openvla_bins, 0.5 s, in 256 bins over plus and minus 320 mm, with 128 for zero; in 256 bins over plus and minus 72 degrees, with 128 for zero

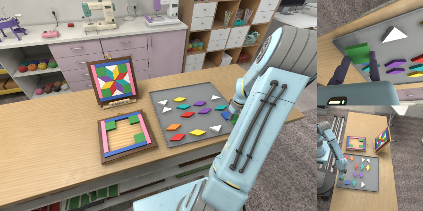R 364 62 749, 0 71 71, -99 12 -11, 48. Base. Head -17 45. Camera 1507, 0 -71 -71

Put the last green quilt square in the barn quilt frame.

82 129 117 129 149 147 136 128 128 128 128 128
